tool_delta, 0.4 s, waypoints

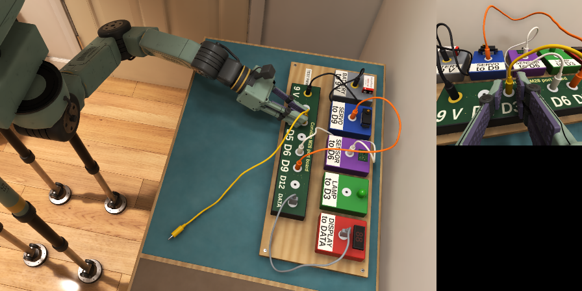R 183 867 563, 86 38 -35, -36 -5 -93, 21. Base. Camera 1786, -1 88 48, 100 1 0

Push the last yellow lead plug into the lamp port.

R522508438500500500500 B499500500
